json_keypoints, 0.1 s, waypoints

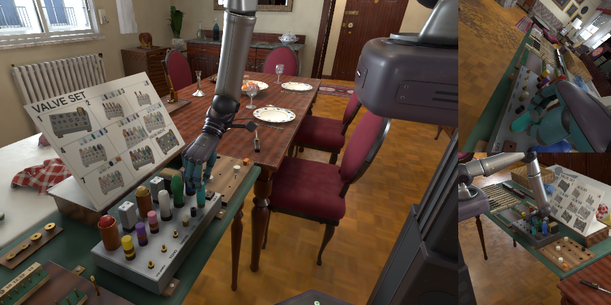R 474 44 138, 3 18 -98, 14 97 18, 17, tips 14 30 124, 23 62 125, 6 62 125, -10 40 61, -21 40 55. Base. Camera 183 541 558, 34 -81 -49, -92 -40 2
{"arm": {"points": [470.6, 22.8, 256.4, 471.3, 25.9, 135.0, 476.5, 62.0, 141.6], "thumb": [14.2, 30.2, 123.6], "index": [23.3, 62.1, 125.1], "middle": [5.7, 62.4, 124.5], "ring": [-9.8, 40.3, 60.8], "little": [-20.7, 40.0, 54.5]}, "base": [0.0, 0.0, 0.000]}

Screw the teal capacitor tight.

{"arm": {"points": [455.2, 30.3, 256.7, 462.9, 37.0, 136.6, 481.0, 50.4, 140.7], "thumb": [17.9, 52.9, 115.1], "index": [21.4, 49.5, 120.9], "middle": [5.5, 52.3, 120.2], "ring": [-9.7, 41.2, 57.4], "little": [-21.2, 40.9, 51.4]}, "base": [0.4, 0.2, -0.001]}
